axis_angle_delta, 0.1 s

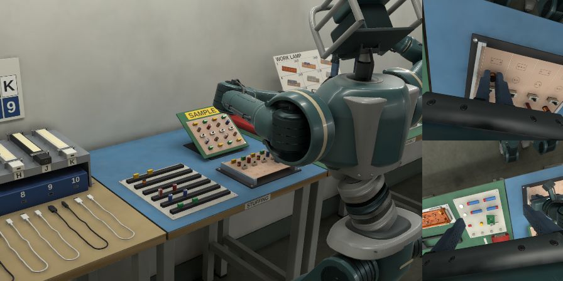R 311 -332 309, 0 0 -100, 0 100 0, 110. L 397 -134 34, 0 1 -100, -1 100 1, 11. Base. Camera -688 1099 732, 71 -60 -37, -64 -77 3

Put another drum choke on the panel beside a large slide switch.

right position: 0.0 0.0 0.0
left position: 0.0 0.0 -0.1; rotation: -0.54 0.12 -0.83 0.1; gripper: 2.1
base: 0.0 0.0 0.0
